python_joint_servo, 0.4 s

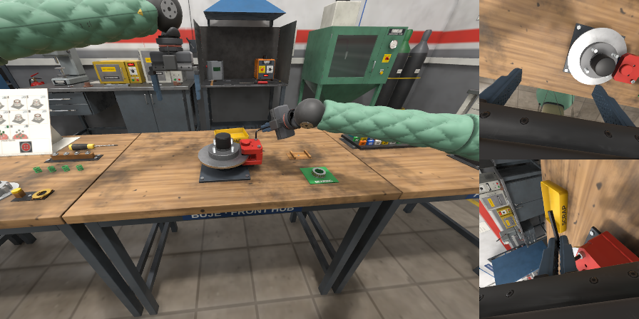R joints 101 60 -94 122 56 -43 139, 802 -180 146, 75 44 -50, -43 -25 -87, 5. L joints 119 36 -94 96 -65 100 -119, 750 123 289, 0 0 -100, 0 -100 0, 110. Torso joints 478. Base. Head -6 31. Camera 151 -11 409, 85 -9 -53, -10 -99 0
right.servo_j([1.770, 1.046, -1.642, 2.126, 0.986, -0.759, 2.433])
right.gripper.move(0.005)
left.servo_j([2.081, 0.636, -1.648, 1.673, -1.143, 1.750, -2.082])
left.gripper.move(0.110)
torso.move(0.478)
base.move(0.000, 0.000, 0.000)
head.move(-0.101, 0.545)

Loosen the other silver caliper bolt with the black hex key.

right.servo_j([1.765, 1.049, -1.646, 2.115, 1.015, -0.722, 2.388])
right.gripper.move(0.000)
left.servo_j([2.081, 0.636, -1.648, 1.672, -1.143, 1.750, -2.083])
